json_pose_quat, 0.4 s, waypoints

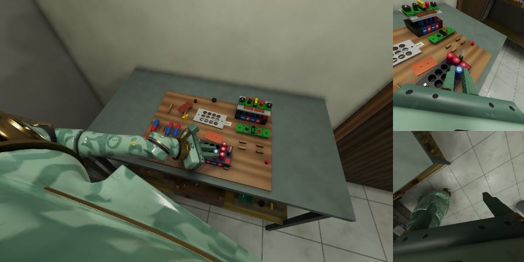R 355 -434 145, 0 0 -100, 0 -100 0, 110. L 383 136 87, 62 -57 -54, -68 -73 -1, 17. Base. Head 32 55. Camera 118 39 608, 49 31 -82, 54 -84 0
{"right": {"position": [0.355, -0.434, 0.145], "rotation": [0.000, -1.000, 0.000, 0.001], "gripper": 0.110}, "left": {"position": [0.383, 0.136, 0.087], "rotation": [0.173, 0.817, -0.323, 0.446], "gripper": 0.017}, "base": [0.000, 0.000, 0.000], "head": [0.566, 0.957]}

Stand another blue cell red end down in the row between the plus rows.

{"right": {"position": [0.355, -0.434, 0.144]}, "left": {"position": [0.383, 0.136, 0.079], "rotation": [0.170, 0.819, -0.321, 0.445], "gripper": 0.000}, "head": [0.557, 0.958]}
